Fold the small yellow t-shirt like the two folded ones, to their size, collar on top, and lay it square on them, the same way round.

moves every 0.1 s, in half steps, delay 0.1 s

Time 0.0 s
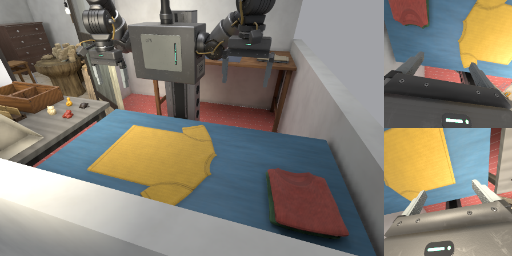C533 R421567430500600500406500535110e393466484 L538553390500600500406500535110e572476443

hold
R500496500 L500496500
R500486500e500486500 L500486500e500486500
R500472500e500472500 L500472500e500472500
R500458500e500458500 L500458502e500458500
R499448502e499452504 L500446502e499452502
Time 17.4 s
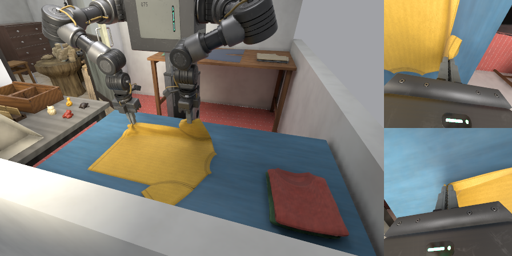C533 R428618443506598518595500470003e376515448 L495607425504599513530486594003e543510399

R491486473510500498500 L482476445506500499500
L489484462
R498496492
L500498498
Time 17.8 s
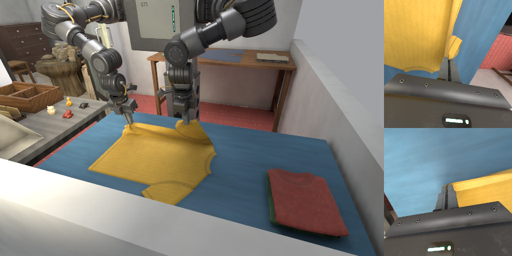C533 R426616439507597523595500469003e377513448 L492603415505599516530483594003e541506399

hold
hold
hold
hold
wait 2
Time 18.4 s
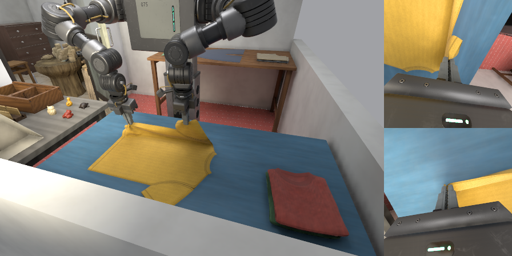C533 R426615439507597523595500469003e377513448 L492603415505599516530483594003e541505399

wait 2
R495504489504500499500 L493508479504500499500
R493508479508500498500 L486516458506500499500
R491512471511500495500 L482526445508500498500
R491514471511500495500 L482530445508500498500
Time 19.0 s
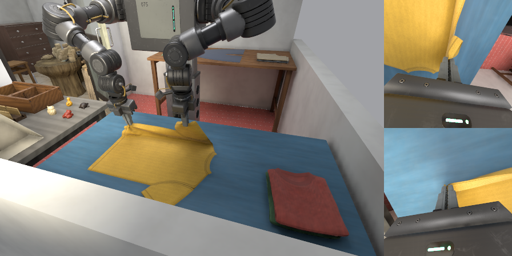C533 R426616437508597525595500469003e378514447 L491604412506598518530481593003e540506399

R491514473509500496500 L483532447508500498500
R492514475510500498500 L484534450505500497500
R492518477510500498500 L485536454505500497500e452520499
R492520477510500498500 L485538456505500497500e449520500
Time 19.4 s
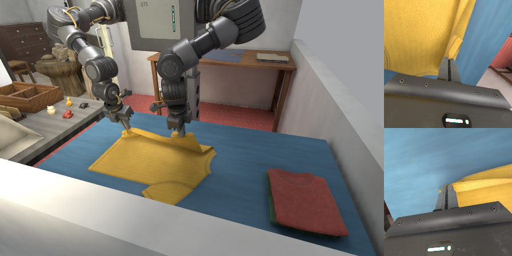C533 R424619432510594532595500469003e382516447 L488610402507597523530476592003e533510398

R492520477510500498500 L488542460506500499500
R493520481510500498500 L489546464506500499500
R494520483510500498500 L490544467506500499500
R497518486508500498500 L491542471506500499500
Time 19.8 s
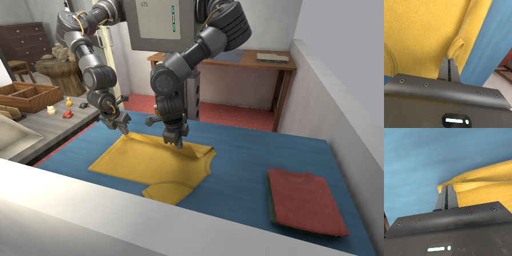C533 R423623428512592538595500469003e389521446 L485618394509596527529471591003e524515399

R498512490 L493526481504500499500
hold
R498500500500500500500
R500500502 L500500502
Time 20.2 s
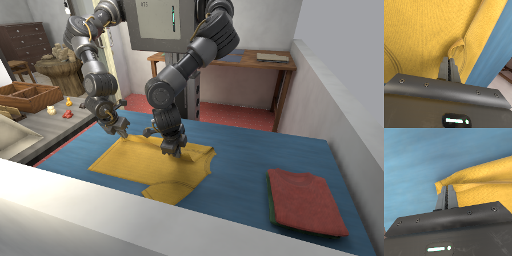C533 R422625426513590541595500469003e395524445 L484623390509595530529468590003e517520400

hold
hold
hold
R502502508505500497500 L500506500502500500500
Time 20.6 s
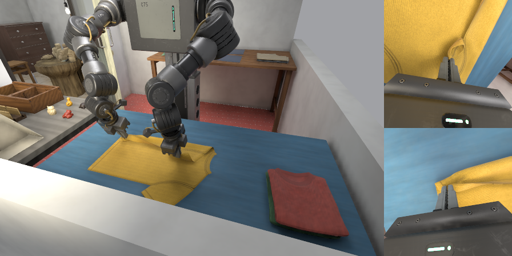C533 R422625426513590542595500469003e395524445 L484624390509595530529469590003e517520400

R505502513511500495500 L500514500
R504504517515500494500e533528502 L500520498503500497500
R505504513516498496500e545528506 L499518496503500497500
R505504511512500497500 L499512496
